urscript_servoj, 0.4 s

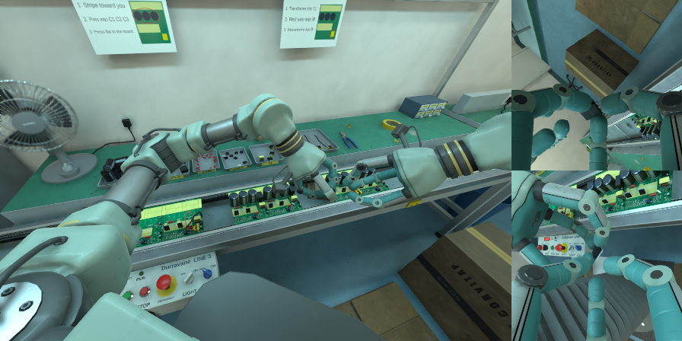R joints 90 47 -77 112 -85 71 -47, 429 -48 370, 1 71 -70, 1 -70 -71, 17, tips 0 -17 146, 14 8 146, -14 8 147. L joints 75 32 -63 111 -107 82 144, 431 -8 327, 0 -70 -71, -4 71 -70, 14, tips 0 14 131, 14 -7 132, -15 -6 133. Torso joints 357. Base. Head 22 42. Camera 71 45 677, 70 27 -66, 38 -93 2
servoj([1.5706, 0.8188, -1.3421, 1.9552, -1.4767, 1.2402, -0.8225]) # right
rq_move(225) # right
set_thumb([0.000, -0.017, 0.146]) # right
set_index([0.014, 0.008, 0.146]) # right
set_middle([-0.014, 0.008, 0.147]) # right
servoj([1.3142, 0.5585, -1.1058, 1.9331, -1.8703, 1.4343, 2.5160]) # left
rq_move(229) # left
set_thumb([0.000, 0.014, 0.131]) # left
set_index([0.014, -0.007, 0.132]) # left
set_middle([-0.015, -0.006, 0.133]) # left
set_torso([0.357])
set_base([0.000, 0.000, 0.0000])
set_head([0.3849, 0.7346])

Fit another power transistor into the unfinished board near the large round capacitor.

servoj([1.5726, 0.8123, -1.3430, 1.9527, -1.4790, 1.2397, -0.8196]) # right
set_thumb([0.000, -0.016, 0.147]) # right
set_index([0.014, 0.008, 0.147]) # right
servoj([1.3135, 0.5635, -1.1033, 1.9334, -1.8688, 1.4343, 2.5159]) # left
rq_move(254) # left
set_thumb([0.000, 0.012, 0.130]) # left
set_index([0.007, -0.005, 0.128]) # left
set_middle([-0.008, -0.004, 0.129]) # left
set_base([-0.031, -0.008, 0.1172])
